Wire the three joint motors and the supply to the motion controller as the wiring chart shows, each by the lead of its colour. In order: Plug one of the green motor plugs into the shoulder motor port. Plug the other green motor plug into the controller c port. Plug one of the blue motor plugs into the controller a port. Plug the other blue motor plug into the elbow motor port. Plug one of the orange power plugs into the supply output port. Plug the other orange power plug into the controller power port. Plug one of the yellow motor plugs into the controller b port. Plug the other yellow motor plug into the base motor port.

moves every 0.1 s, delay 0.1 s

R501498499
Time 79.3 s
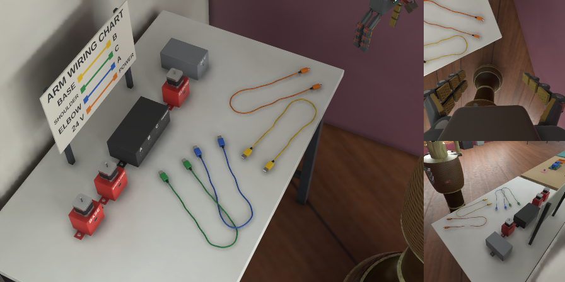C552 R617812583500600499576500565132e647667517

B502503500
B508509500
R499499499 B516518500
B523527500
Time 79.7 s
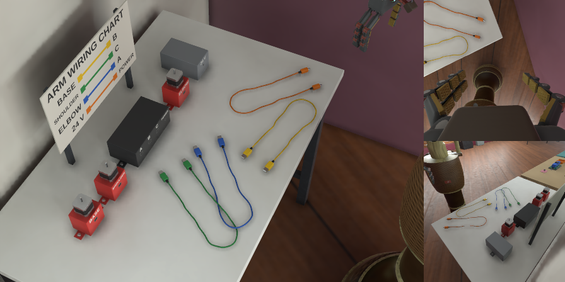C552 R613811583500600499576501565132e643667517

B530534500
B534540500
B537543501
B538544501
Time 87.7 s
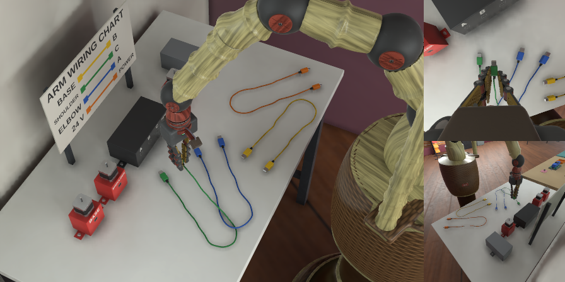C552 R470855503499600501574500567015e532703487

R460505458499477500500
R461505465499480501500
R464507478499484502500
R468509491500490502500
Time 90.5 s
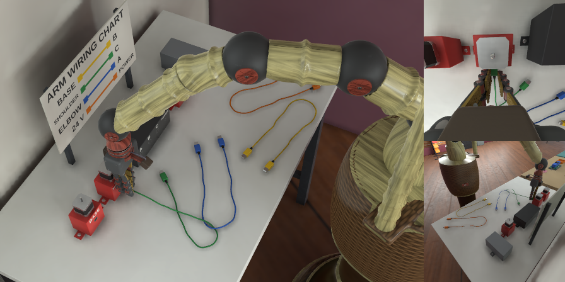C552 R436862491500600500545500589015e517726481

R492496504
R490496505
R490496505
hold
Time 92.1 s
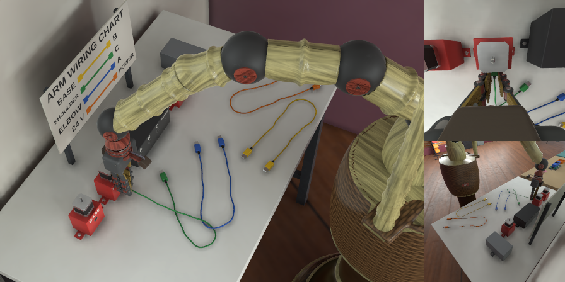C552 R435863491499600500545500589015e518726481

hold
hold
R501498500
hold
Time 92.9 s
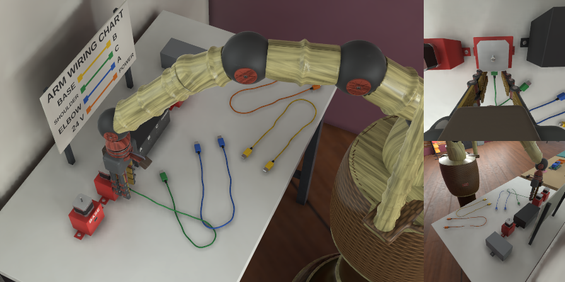C552 R436862491500600500545500589036e518725481

R512474503500507500500
R525473509500518499500
R536480516499528499500
R542492520499534499500
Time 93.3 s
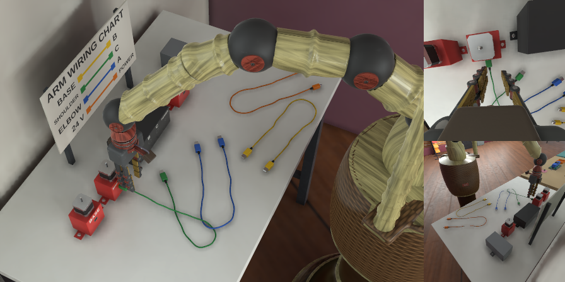C552 R444853494500600500563500578036e523714482

R541502520500534499500
R536505518500530499500
R528503513500524500500
R523502510500519500500
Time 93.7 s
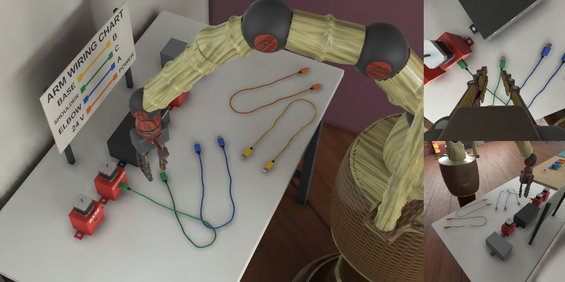C552 R458855501500600499589500545036e529708487

R516500506500512500500
R508499503500506499500
R502498501
hold
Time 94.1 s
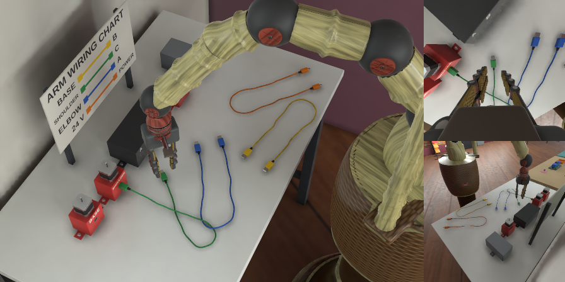C552 R462855503500600499594500534036e530706488

hold
hold
hold
R502497500
R502497500
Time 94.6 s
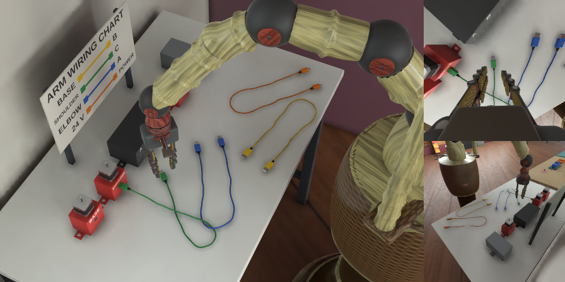C552 R462855503501600499594500534036e530706488

hold
hold
R501509500500499501494
R501521500
R501530500
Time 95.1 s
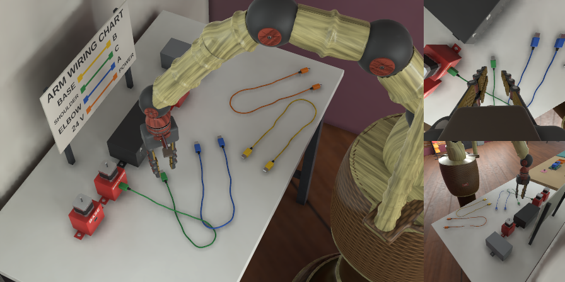C552 R462857503500600499594500535036e529709488

R500529501501499500500
R501523500
R502515500
R502506499
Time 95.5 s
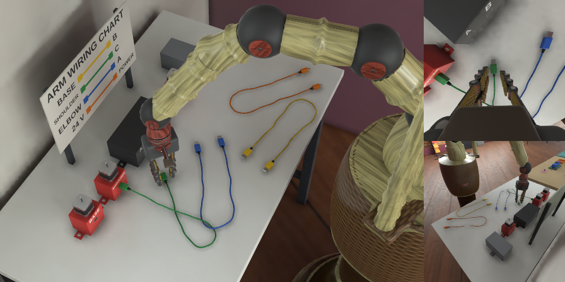C552 R461869503501600500593499536030e525717489

R502500500
hold
hold
hold
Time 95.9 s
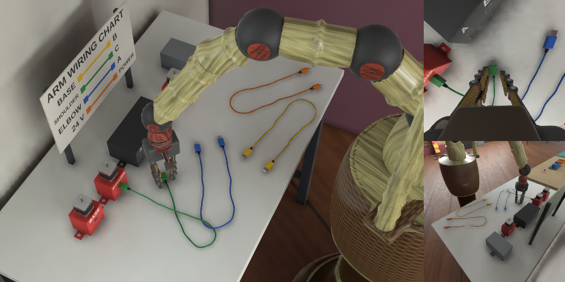C552 R462870503500600500593500536030e525717489

hold
hold
R501498500
hold
hold
R501498500500500501470
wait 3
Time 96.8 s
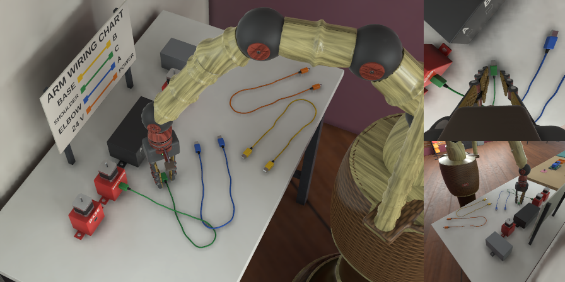C552 R461870503499600500593500536030e525717489

hold
hold
hold
hold
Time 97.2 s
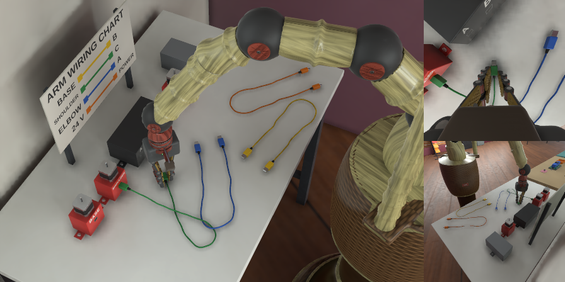C552 R461870503499600500593500536016e525717489

hold
hold
hold
hold
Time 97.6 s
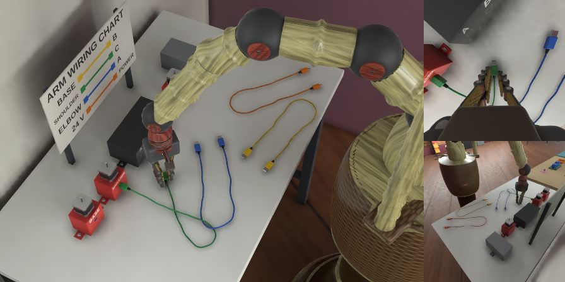C552 R461870503499600500593500536016e525717489

R501492500
R502480500
R504466506500496500500
R509457515499489500500
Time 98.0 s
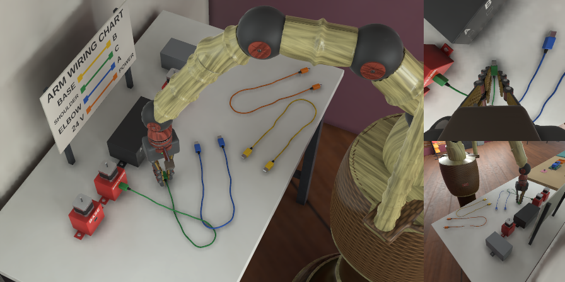C552 R461866503499600500593501536015e528712489

R516463531499478499500
R522482546500467499500
R524501555501461499500
R520509555501462500500
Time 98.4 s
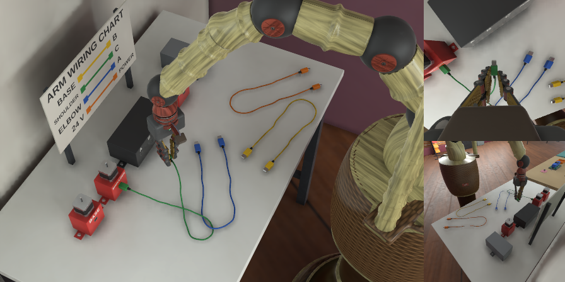C552 R468855517499600499575501566015e534705498

R509509547501470500500
R497511535501480500500
R488511523501489500500
R486509513
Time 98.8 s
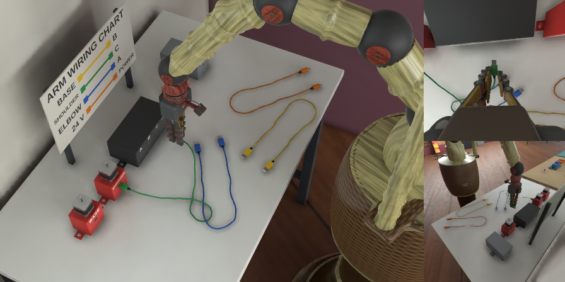C552 R470860534500600499546501589015e533712507

R490504507
R497500502
hold
hold
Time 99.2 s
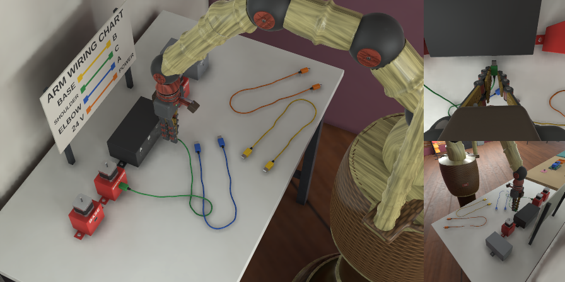C552 R466862537499600499545501589015e532714508

R501498500
hold
R499498501500499500500
R497497502
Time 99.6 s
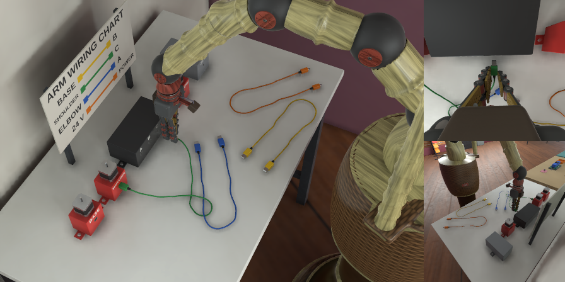C552 R466862537499600499545501589015e532714508

R496496503500499500500
R496496503
R496497503
R496498502
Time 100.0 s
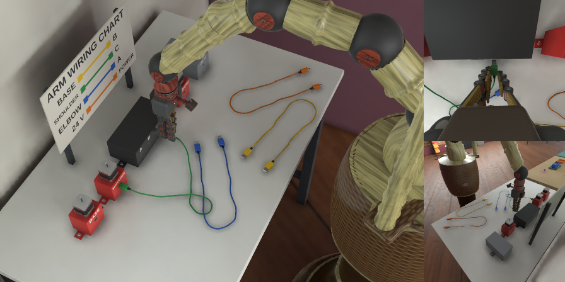C552 R464862538500600499544501590015e531716508

R496498502
R496498502
R496498503
R496497503
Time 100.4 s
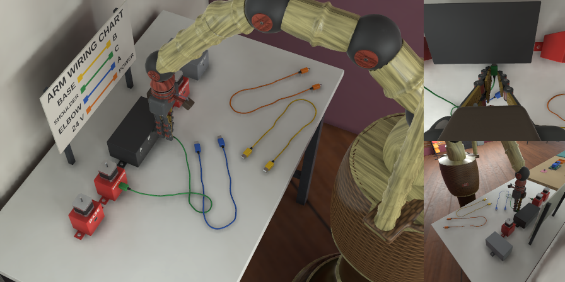C552 R462862539500600499544501590015e530717509

R495497503
R494497504
R493496504
R492496505
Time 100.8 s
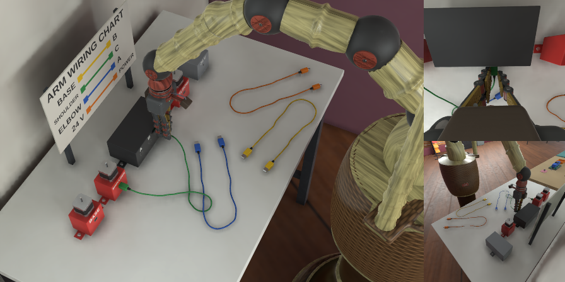C552 R461862539501600499544501590015e529719509

R490496505
R489495506
hold
hold
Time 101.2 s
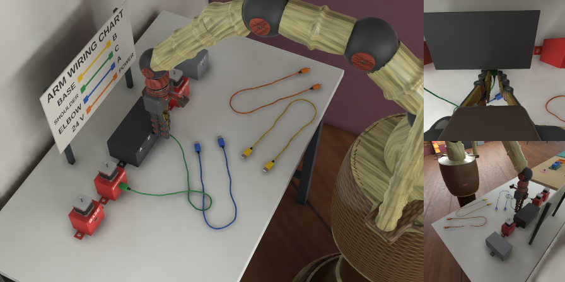C552 R460862540502600498544501590015e529720510

R494496503
R496496502
R498496501
R500497501
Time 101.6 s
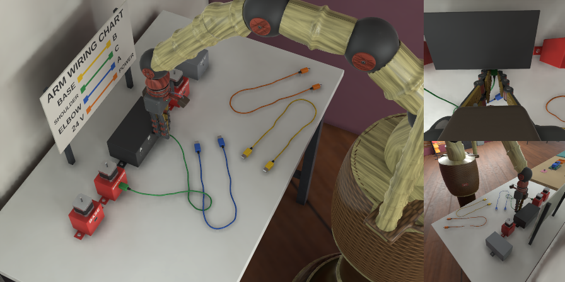C552 R460862540501600498544501590015e529720509

R502497500
R504497499
hold
R504497499
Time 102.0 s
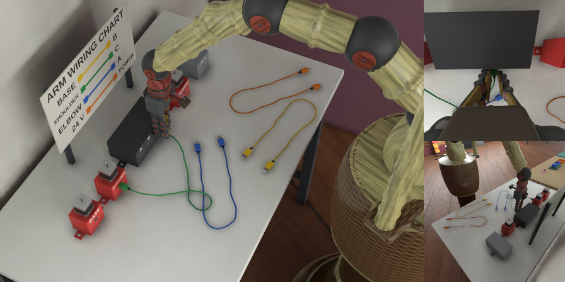C552 R460862540499600499544501590015e530718509

hold
hold
R502497499
hold
hold
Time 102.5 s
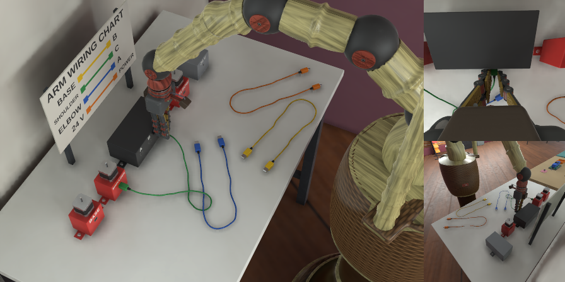C552 R460862540499600499544501590015e530718509

hold
R503497499500500500520
hold
hold
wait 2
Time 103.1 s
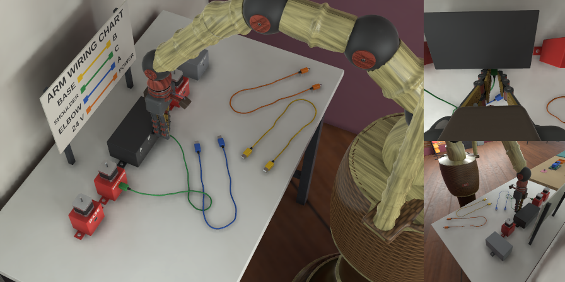C552 R460861540500600499544501590021e530717509

R501499500
hold
hold
R502493500
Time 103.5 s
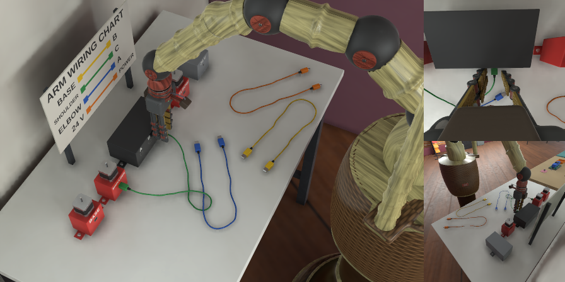C552 R460862540500600499544501590036e530718509

R506481498501501500500
R513472495501509500500
R525473489500524500500
R536483485500537500500
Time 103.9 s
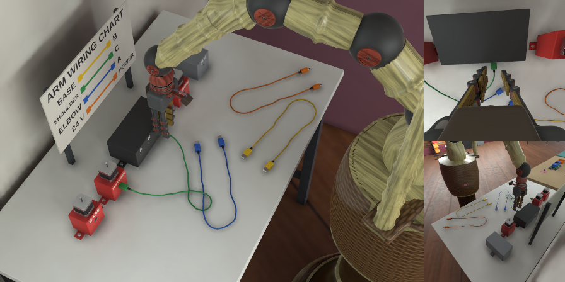C552 R465854538499600500556500583036e534709507

R541495484500544500500
R540503485499544499500
R535506487499540499500
R528505489499533500500
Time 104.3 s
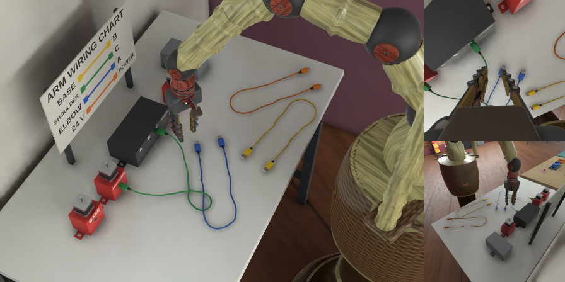C552 R480854531500600500593500538036e540702504

R522503491500524500500
R515500494500516500500
R508499497500508500500
hold
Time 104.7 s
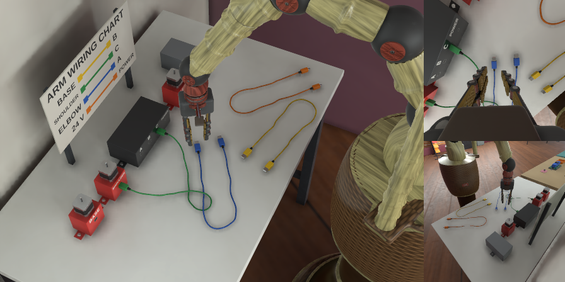C552 R486855529500600501599500513036e542699503

hold
hold
R502509499499500499492
R502521499
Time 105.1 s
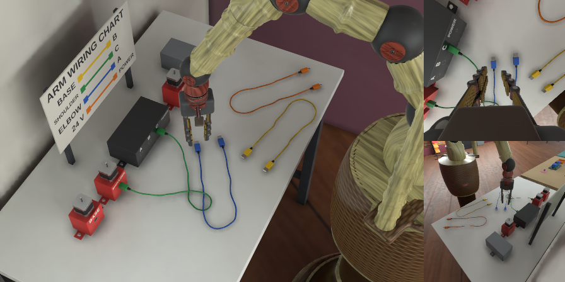C552 R486856529500600500599500513036e541700504

R502530500
R500528501
R501522500
R501515499
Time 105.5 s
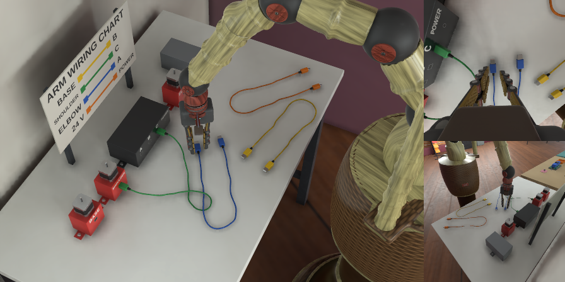C552 R486868529501600499599499513028e537709506

R502506499
hold
hold
hold
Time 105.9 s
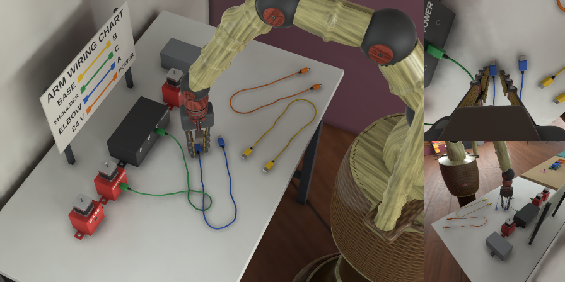C552 R486870529501600500599499513028e536711506

R501499500500500500472
hold
hold
hold
hold
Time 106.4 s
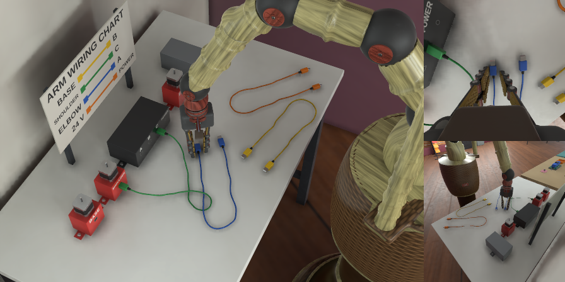C552 R486870529501600500599499513021e536711506

hold
hold
hold
hold
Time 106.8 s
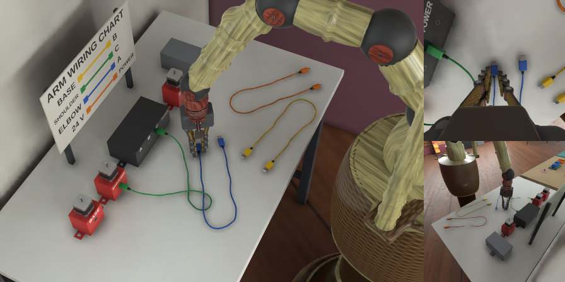C552 R486870529501600500599499513016e536711506

hold
R501496500
R501487500500500501500
R501475499500499501500
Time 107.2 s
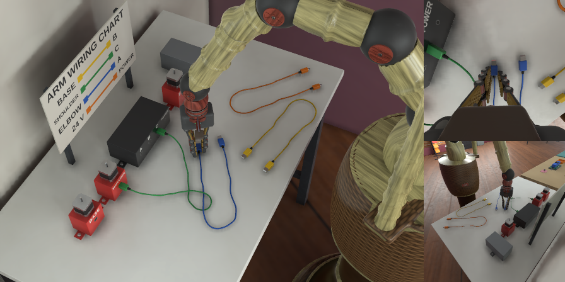C552 R486870529501600500599499513015e537710506

R497462495500493501500
R491457490500485500500
R481469482500473500500
R473487477500464500500
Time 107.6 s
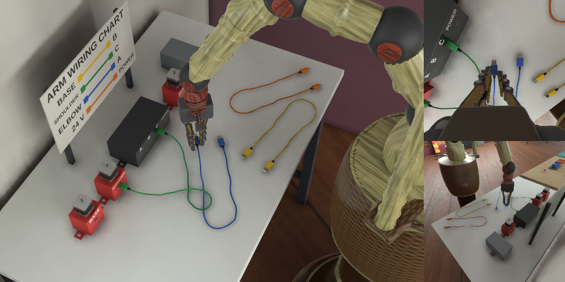C552 R483856526499600500596501526015e540700501

R468501473500459500500
R468504474500459500500
R468505478500462500500
R469506483500467501500
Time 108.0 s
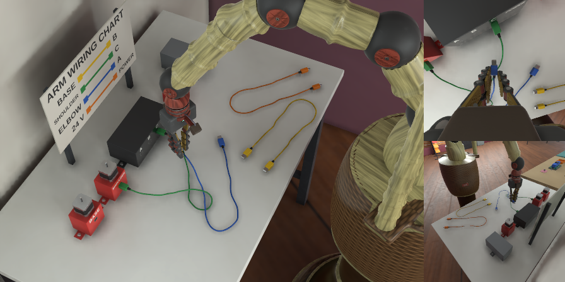C552 R470856516500600500568500573015e533706495

R471509493500478501500
R473509501500487501500
R481509506
R487505506
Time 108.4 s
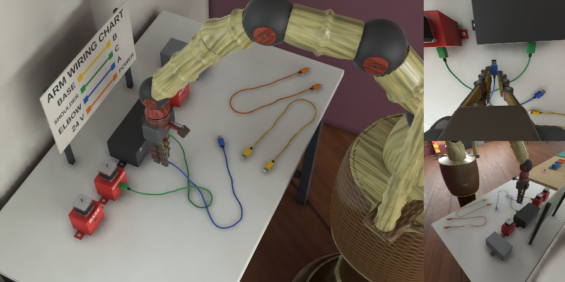C552 R458861514501600500544500590015e527715495

R495502503500500501500
hold
hold
hold
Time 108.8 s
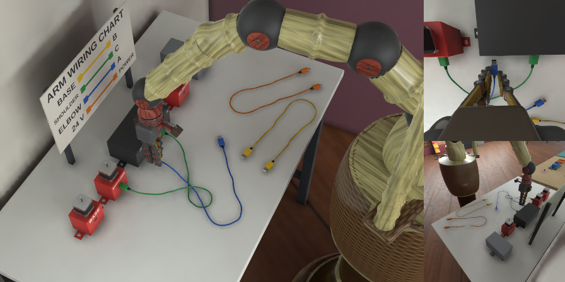C552 R455862515500600500544500590015e526716495

hold
R500498501
R498498502
R497498503
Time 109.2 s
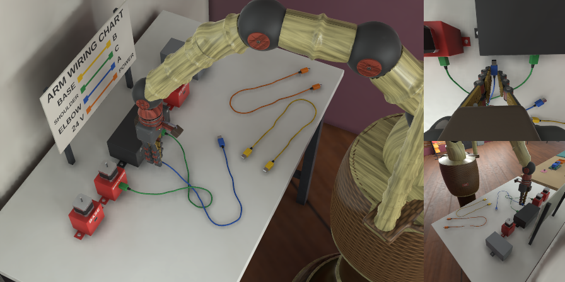C552 R455862516500600500544500590015e526717495

R497498503
R496497503500499501500
R496497502
R496497502
